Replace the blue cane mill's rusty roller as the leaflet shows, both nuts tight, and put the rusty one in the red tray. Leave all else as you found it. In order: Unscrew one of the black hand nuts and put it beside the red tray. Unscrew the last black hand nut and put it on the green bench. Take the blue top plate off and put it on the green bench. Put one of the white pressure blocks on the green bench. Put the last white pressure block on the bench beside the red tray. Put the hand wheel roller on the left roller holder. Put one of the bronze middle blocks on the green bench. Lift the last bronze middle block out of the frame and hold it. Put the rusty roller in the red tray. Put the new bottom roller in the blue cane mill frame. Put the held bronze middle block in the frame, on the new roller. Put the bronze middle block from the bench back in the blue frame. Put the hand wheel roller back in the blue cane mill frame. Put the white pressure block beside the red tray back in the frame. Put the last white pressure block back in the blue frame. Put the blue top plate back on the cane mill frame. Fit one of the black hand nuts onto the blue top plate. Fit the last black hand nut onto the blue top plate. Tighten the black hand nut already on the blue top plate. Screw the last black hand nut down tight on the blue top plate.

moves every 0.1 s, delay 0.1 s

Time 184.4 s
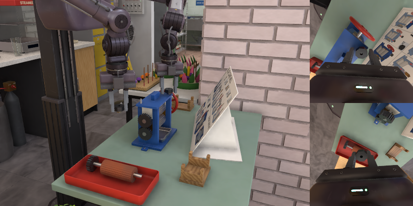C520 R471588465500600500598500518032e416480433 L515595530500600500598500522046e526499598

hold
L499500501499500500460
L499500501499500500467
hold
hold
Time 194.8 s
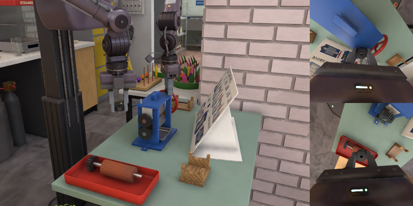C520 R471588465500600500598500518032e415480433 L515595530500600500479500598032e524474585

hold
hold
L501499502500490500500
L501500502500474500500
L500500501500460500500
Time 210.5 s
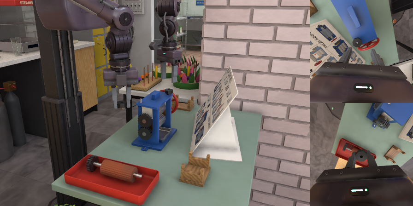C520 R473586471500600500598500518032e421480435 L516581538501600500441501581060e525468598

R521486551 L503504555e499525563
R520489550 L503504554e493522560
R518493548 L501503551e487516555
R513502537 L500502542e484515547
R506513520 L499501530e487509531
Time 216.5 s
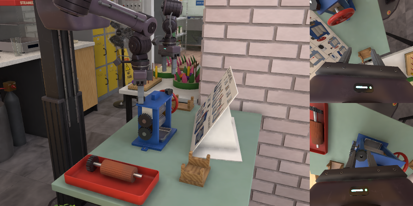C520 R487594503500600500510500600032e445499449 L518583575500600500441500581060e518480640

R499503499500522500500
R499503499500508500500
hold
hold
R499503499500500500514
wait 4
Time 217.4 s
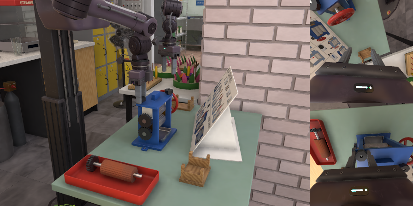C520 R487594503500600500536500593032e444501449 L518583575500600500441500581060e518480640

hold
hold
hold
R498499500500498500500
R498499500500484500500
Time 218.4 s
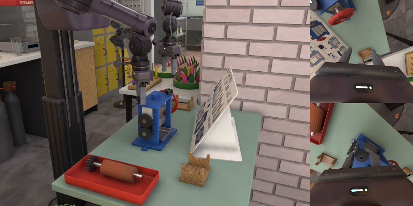C520 R487595503500600500464500593046e446497449 L518583575500600500441500581060e518480641

R498499500500446500500
R498499500500446500500e507485504
R499499500500446500500
R499499500500446500500
R498499499500447500500e506485505
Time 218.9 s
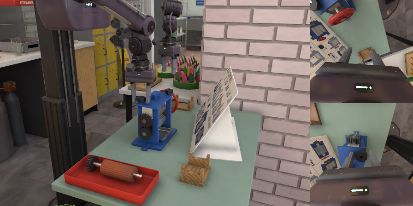C520 R487595503500600500400500507046e450489451 L518583575500600500441500581060e518480641

R498499499500446500500
R499499500500446500500
R499500500500446500500e506485506
R499499500500446500500
R499499500500446500500e502494502
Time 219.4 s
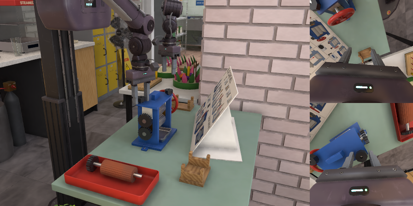C520 R487595503500600500434500425046e453482454 L518584575500600500441500581060e518480640

R498499500501447500500
R498499499501447500500e499501499
R498499499500446500500
R499499499500446499500e500500500
R499499500500446499500e498503497
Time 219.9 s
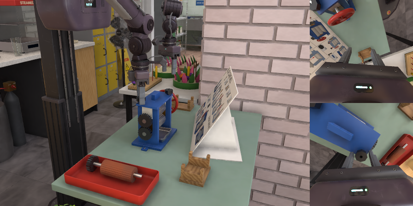C520 R487595503500600500530500405046e454479455 L518583575500600500441500581060e518480641

R498500500500446500500e501502501
R498500499500446500500e502500503
R499499500500446500500e501500501
R499498500500446500500e500502500
R499499499500447500500
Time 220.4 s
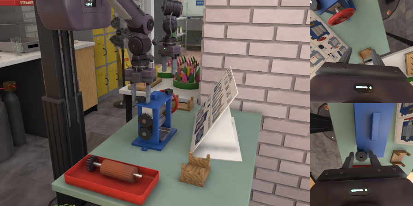C520 R487594503500600500597500477046e453479455 L518583575500600500441500581060e518480641

R498500499500454500500
R499499500500464500500
R498499500500480500500
hold
R498500499500499500500
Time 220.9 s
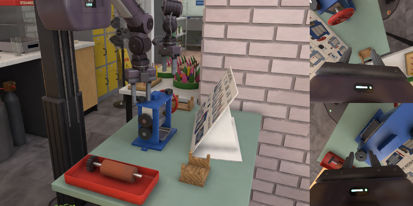C520 R487594503500600500592500540046e455476457 L518584575500600500441500581060e518480641

hold
hold
R499499500500501500460
R499499500500501500460
R499499500500500500460
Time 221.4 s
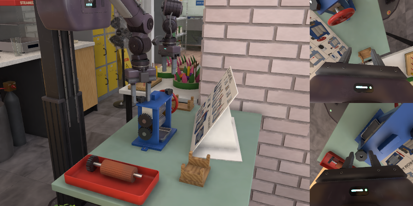C520 R487594503500600500592500539046e455476457 L518584575500600500441500581060e518480641

hold
R499500499500500499467
hold
R499500499500503500500
R499500499500517499500
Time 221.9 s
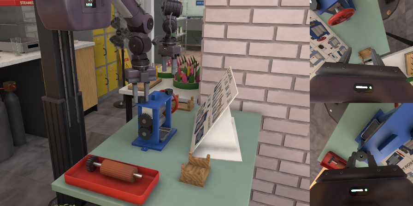C520 R487594503500600500592501539032e455476457 L518584575500600500441500581060e518480641

R499500499500533499500
R499500499500544500500
R499500499500551500500
R499500499500554499500
R499500499500554499500
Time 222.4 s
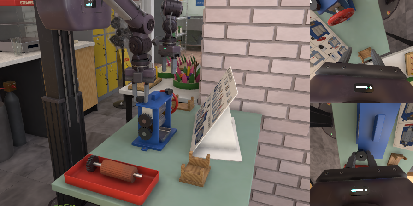C520 R487594503500600500590500457032e452483453 L518584575500600500441500581060e518480641

R499500499500553500500
R499500499500554500500
R499500499499554499500
R499500499499554500500
R499500499500554500500e497510499
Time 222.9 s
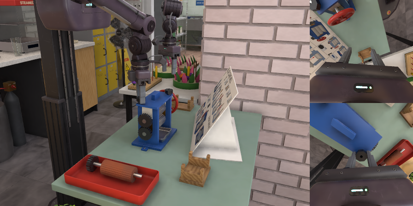C520 R487594503500600500511500401032e448492450 L518583575500600500441500581060e518480641

R499500499499554500500
R499500499499554500500
R499500499499554500500
R499500499499554500500
R499500499500554500500e502503503
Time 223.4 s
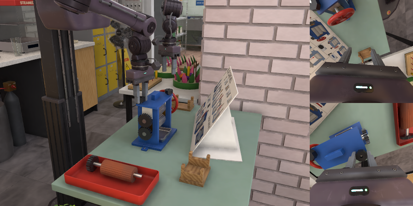C520 R487594503501600500420501439032e445499449 L518584575500600500441500581060e518480640

R499500499500554500500e503498502
R499500499500554501500e503498502
R499500499500554501500e502501502
R499500499500554501500e502501502
R499500499500554501500e503498502
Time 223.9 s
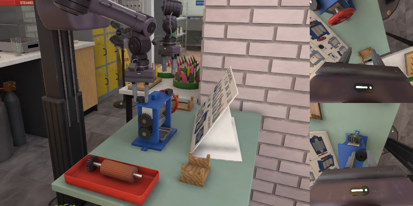C520 R487594503501600500404501527032e445498449 L518583575500600500441500581060e518480640

R499500499500554501500
R499500499500554500500e502498501
R499500499500554500500
R499500499500554500500e500501500
R499500499501552500500e502496501
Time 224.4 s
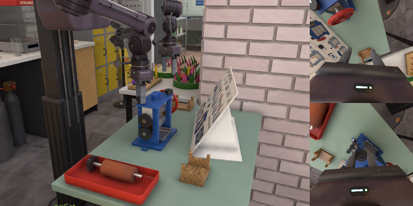C520 R487594503500600499484501599032e446499449 L518584575500600500441500581060e518480640

R499500499501546500500
R499500499501536500500
R499500499501520500500
R499500499501507500500
hold
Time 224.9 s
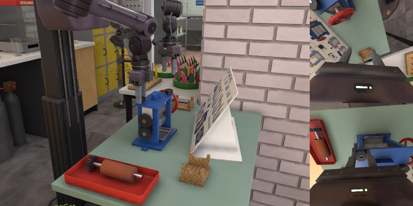C520 R487594503500600499537501593032e445500449 L518583575500600500441500581060e518480640

hold
R499500499501500500514
hold
hold
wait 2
R498499501500499500500
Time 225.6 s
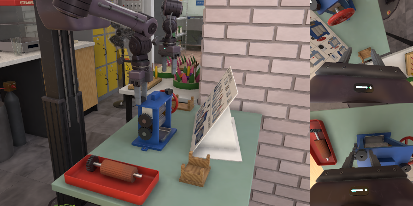C520 R487595503500600500538500593046e445500449 L518584575500600500441500581060e518480640

R498499501500496500500
R498499501500483500500
R498499500500467500500e505491502
R499499500500455500500
R499500500500449499500
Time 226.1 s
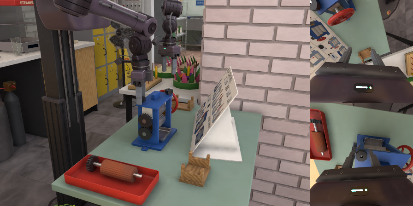C520 R487594503499600500512500599046e446498449 L518584575500600500441500581060e518480641

R498500500500446500500e506488503
R498499500500445500500
R499499500500445500500e506485503
R499499500500446500500
R499499500500446500500
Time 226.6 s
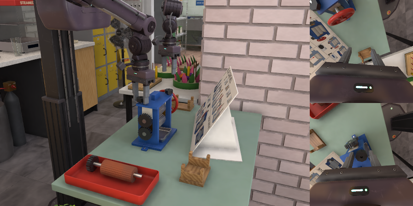C520 R487595503500600499416500554046e449490451 L518583575500600500441500581060e518479640

R498500500500446500500e506485504
R499499499500446500500
R499499499500446500500
R498499500500445500500e506483506
R498499500501445500500
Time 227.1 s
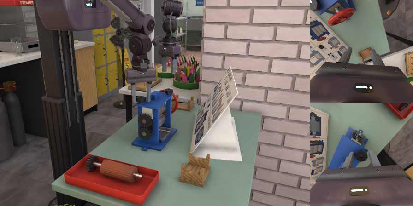C520 R487595503500600499410500456046e453482454 L518583575500600500441500581060e518479640

R499500500500446500500e502495502
R499500500500446500500
R498499499500446500500e500500500
R499499499500446500500e498502497
R498500500501446500500e500502500
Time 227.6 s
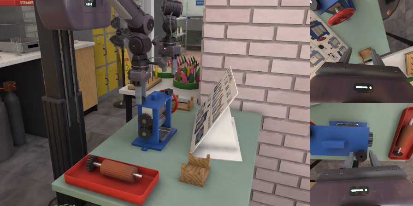C520 R487594503500600500482500402046e454479455 L518584575500600500441500581060e518480640

R499500500501445500500e500502500
R498499500500445500500
R498499500500447499500e500500500
R499499500500454499500
R498500499500464500500e500503500
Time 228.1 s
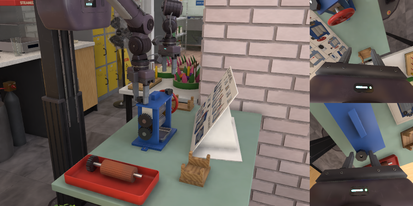C520 R487594503500600500575500434046e454479455 L518583575500600500441500581060e518480640

R499499499500479500500
hold
hold
hold
R498500500500500500460
R498500500500500500460
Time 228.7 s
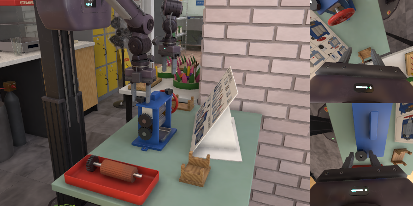C520 R487594503500600500593500463046e453479455 L518583575500600500441500581060e518480641

R499500500500500500460
R499499499
R498499499500500500464
R499499499
R499499499500510500500
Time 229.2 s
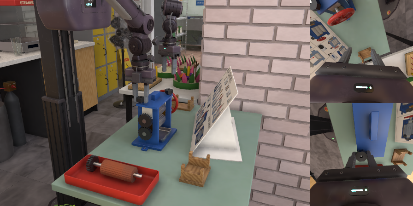C520 R487595503500600500593500463032e454479455 L518584575500600500441500581060e518480641

R499499499500526500500
R499499499500540500500
R499499499500549500500
R499499499500553500500
R499499499500554500500
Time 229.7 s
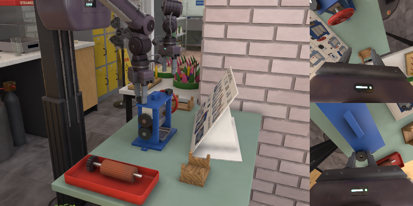C520 R487595503500600500552500415032e451484453 L518584575500600500441500581060e518480641

R499499499500554500500
R499499499500555500500e496513498
R499499499500555500500
R499499499500554500500
R499499499500554500500
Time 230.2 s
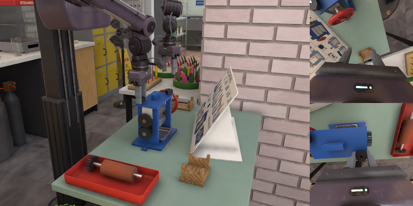C520 R487595503500600500453500412032e448492450 L518584575500600500441500581060e518479640

R499499499500555500500e497512500
R499499500500555500500
R499499500500555500500e499507501
R499499500500555500500e502500502
R499499500500555500500e501501501
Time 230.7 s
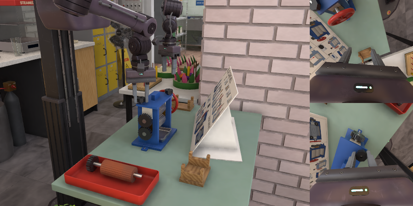C520 R487595503500600500400500495032e445499449 L518583575500600500441500581060e518480640

R499499500500555500500e502498501
R499499499500555500500
R499499500500554500500e502498501
R499499499500555500500e502497501
R499499500500555500500e501500501
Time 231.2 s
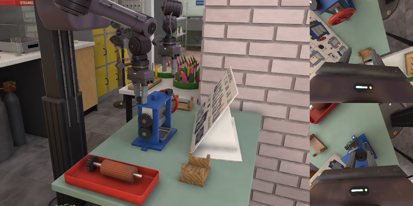C520 R487595503500600500444500583032e446498449 L518584575500600500441500581060e518480640

R499499499500555500500e501500501
R499499499500551500500
R499499499500543500500
R499499499500530500500e499504500
R499499499500514500500
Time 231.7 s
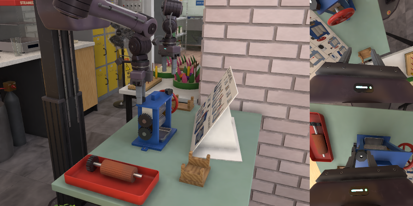C520 R487595503500600500530500595032e445500449 L518584575500600500441500581060e518480640

hold
hold
R499499499500500500514
hold
hold
hold
